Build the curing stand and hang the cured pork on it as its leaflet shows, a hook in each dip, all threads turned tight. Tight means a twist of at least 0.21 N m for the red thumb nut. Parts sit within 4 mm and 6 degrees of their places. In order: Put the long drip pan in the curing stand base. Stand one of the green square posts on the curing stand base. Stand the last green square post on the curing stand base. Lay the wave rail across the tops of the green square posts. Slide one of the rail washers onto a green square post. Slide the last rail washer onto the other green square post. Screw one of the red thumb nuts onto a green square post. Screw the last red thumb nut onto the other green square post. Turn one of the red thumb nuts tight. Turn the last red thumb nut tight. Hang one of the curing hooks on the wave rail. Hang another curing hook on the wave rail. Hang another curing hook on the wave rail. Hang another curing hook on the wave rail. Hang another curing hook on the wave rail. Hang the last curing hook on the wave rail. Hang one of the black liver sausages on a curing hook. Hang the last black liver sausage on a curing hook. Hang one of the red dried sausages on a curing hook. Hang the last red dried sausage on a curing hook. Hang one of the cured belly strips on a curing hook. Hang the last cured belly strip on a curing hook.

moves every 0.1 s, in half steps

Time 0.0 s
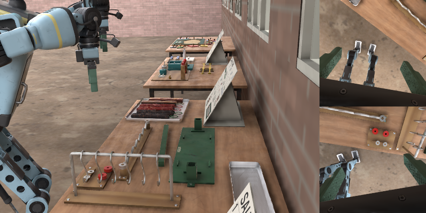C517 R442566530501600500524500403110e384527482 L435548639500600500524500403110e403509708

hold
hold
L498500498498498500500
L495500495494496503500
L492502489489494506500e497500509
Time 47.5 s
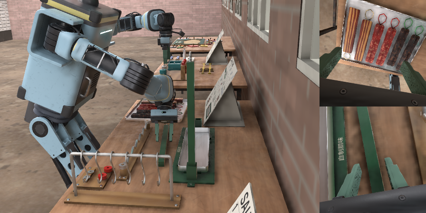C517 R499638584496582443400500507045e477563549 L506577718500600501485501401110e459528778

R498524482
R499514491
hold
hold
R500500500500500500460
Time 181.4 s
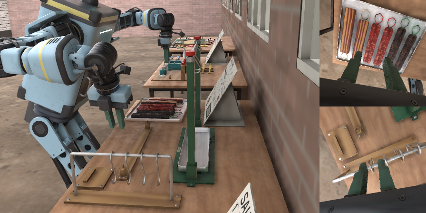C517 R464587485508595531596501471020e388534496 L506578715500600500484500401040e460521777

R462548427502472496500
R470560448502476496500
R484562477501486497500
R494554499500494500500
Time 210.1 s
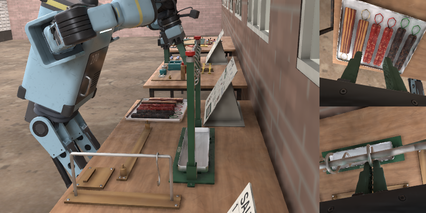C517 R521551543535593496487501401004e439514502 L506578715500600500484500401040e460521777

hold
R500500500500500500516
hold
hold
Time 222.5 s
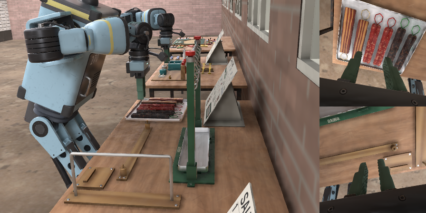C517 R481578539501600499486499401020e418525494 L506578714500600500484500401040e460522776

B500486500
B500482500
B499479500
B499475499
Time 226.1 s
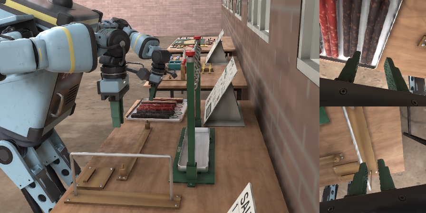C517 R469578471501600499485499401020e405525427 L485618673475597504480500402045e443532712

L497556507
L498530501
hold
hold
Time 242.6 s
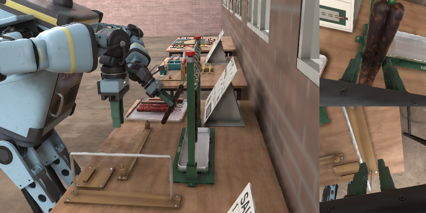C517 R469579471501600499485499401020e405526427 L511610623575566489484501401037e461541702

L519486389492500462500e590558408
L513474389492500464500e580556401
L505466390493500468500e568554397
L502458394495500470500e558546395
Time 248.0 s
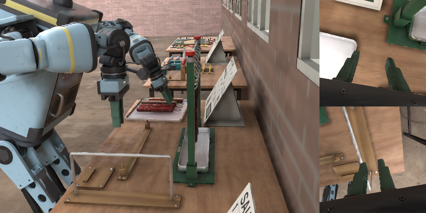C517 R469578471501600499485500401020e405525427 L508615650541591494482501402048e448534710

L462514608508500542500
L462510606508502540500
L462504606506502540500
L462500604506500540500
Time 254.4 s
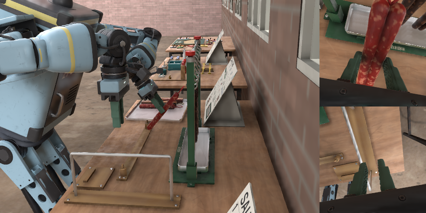C517 R469579471500600499485499401020e405525427 L500608594559580491483502402040e485544674

L516486399492500464500e541540386
L516482401492500464500e531536387
L516478403494500462500e523530387
L514474405494500462500e515526387
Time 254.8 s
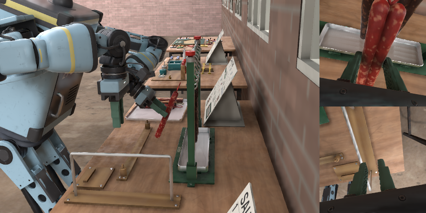C517 R469579471501600499485499401020e405526427 L503604573579561488483501401040e492552650

L514468405492500464500e508516394
L512470407492500464500e502512396
L514468411494500464500e496508400
L527470417495500466500e492502414
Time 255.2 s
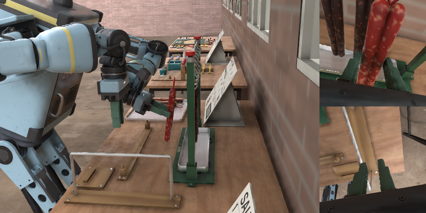C517 R469579471500600499485499401020e405525427 L507597553592537486484501401040e493555627

L541474424495500472500e493494432
L550484450497502482500e496490464
L549492476498502492500e502490492
L532496493
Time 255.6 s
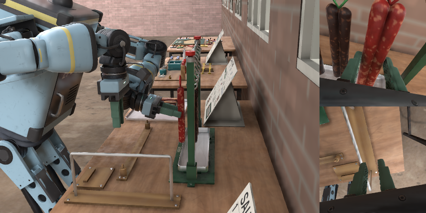C517 R469579471501600499485499401020e405525427 L516594543595526485484500401040e491553618

L512500499500500500500
hold
hold
hold
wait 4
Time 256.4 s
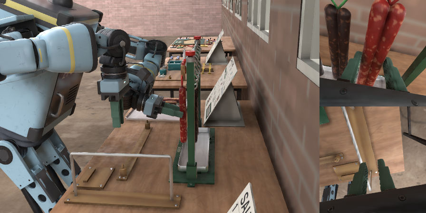C517 R469579471501600499485499401020e405525427 L517594543595526485484500401040e492553618

L514502503
L530504505
L536504502500500502500
L534504499
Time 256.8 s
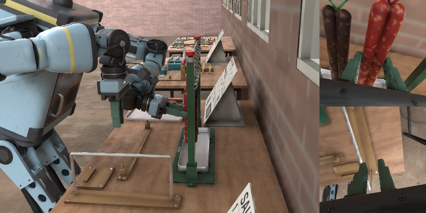C517 R469579471501600499485499401020e405525427 L522595544595527485484500401040e492553620

L524512497502500500500
L516522497e498504492
L506528498
L502528500
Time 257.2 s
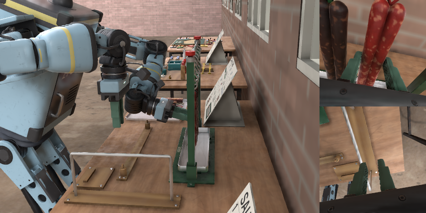C517 R469579471501600499485499401020e405525427 L526599543595527485484501401040e492554619

L500518500
L500506500
hold
hold
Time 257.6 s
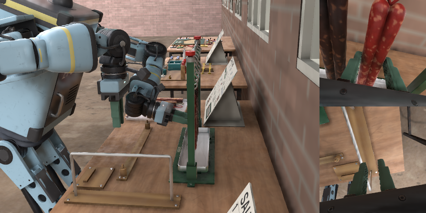C517 R469579471501600499485499401020e405525427 L526602543595527485484501401040e491555619

L500500502500500500510
hold
hold
hold
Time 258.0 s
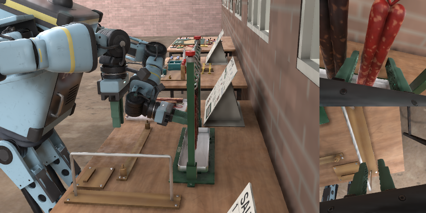C517 R469579471501600499485499401020e405525427 L526602543595527485484501401050e491555619

L496500500
L472496505
L447494514500500502497e498504502
L440498539500500508500e503500524
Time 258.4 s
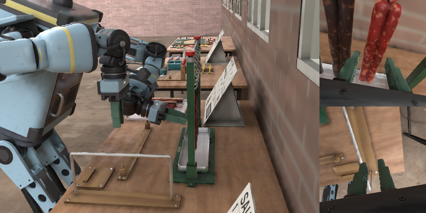C517 R469579471501600499485499401020e405525427 L518601546595528485484501401047e491556620

L447502566503498516500e508496552
L464508592503498522500e511490580
L480512603505500526500e508480602
L489514609505500528500e503474612
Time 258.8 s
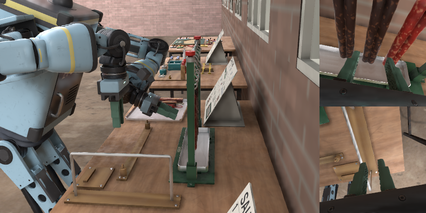C517 R469578471501600499485500401020e405525427 L512603566589544486484501401047e493554636

L491512608505500528500e493470616
L489514611505500530500e483470619
L489512611505500530500e473464619
L487514609505500528500e465462616
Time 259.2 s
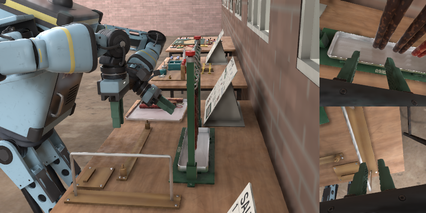C517 R469579471501600499485500401020e405525427 L509605589577562488483501401047e490547661

L487512609505500528500e453458614
L487512609505500530500e441458613
L487510609505500528500e429458609
L485512611507500528500e420460601
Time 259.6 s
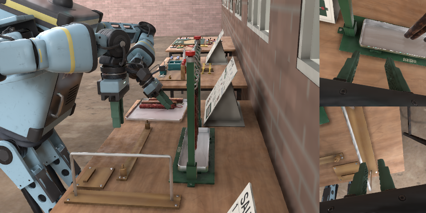C517 R469578471501600499485500401020e405526427 L506608613563577490483501402047e478538686

L487510611507500530500e412464590
L485512609505500530500e405472580
L485510609505500528500e397484574
L485510609505500530500e398498560
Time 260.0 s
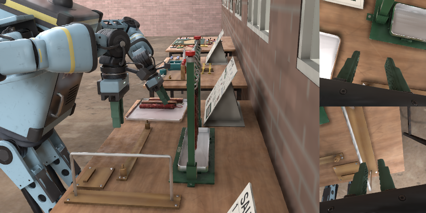C517 R469579471501600499485500401020e405526427 L503610636545589493482502402047e458532705

L485508609505500530500e406498548
L483510611505500530500e415498536
L483510609505500528500
L483508609505500528500
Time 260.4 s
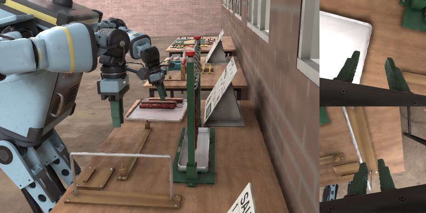C517 R469578471501600499485499401020e405525427 L500612660525597496482501402047e439532714

L483508609505500530500
L485506609505502530500
L485506609505502530500
L483506609507500530500
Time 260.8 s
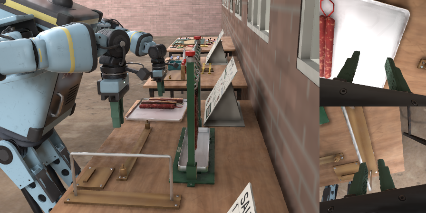C517 R469579471501600499485499401020e405525427 L497613683504600499481500402047e431532716

L481506609507500530500
L482506607505500528500
L484508607505500528500
L486524595505502526500
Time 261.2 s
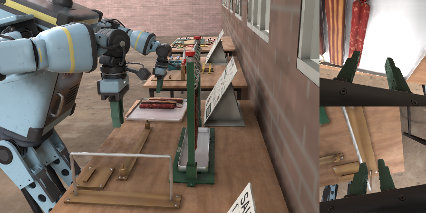C517 R469579471501600499485499401020e405525427 L494615706484599503481500402047e432532716

L487542581503502522500
L492552548503500514500
L497552522
L498532506
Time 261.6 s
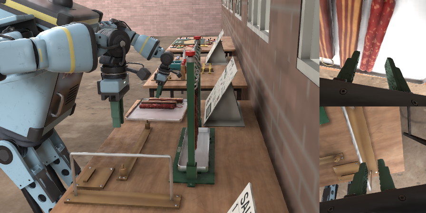C517 R469579471501600499485499401020e405525427 L493626716475597504481499402047e440533714

hold
L500500498
hold
hold
hold
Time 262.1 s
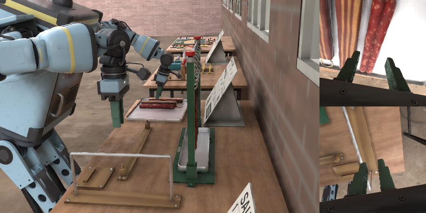C517 R469579471501600499485499401020e405525427 L492626715476597504481500402047e440534713

L502500500
L502500498
hold
hold
hold
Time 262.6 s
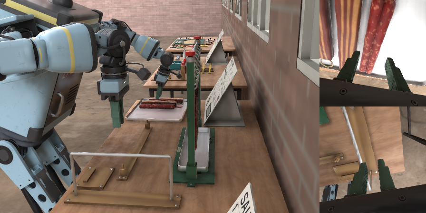C517 R469579471501600499485499401020e405525427 L493626715476597504481500402047e440534713

L500524500
L500546498
L498552498500502502500
L500544500
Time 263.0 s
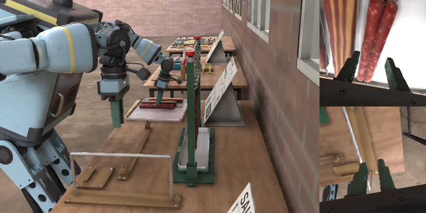C517 R469579471501600499485499401020e405525427 L493635715475597505480499402047e444536712

L500536500
L498530500
L498518500
hold
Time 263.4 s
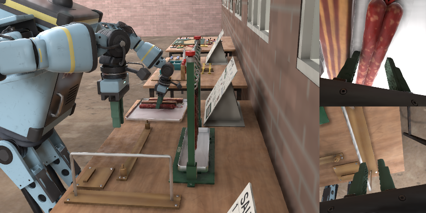C517 R469579471501600499485499401020e405525427 L493640715475597505480500402047e447538710

hold
L500500500500500498460
L500500500500500500460
L500500500500500500460
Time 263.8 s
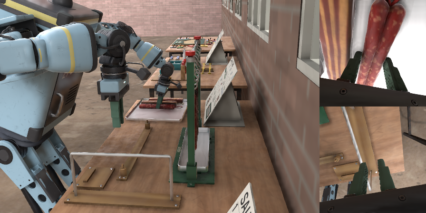C517 R469579471501600499485499401020e405525427 L493640715475597505480500402041e447538710

L500500500500500500490
L500496500500500500490
L500480498500500500490
L502460496
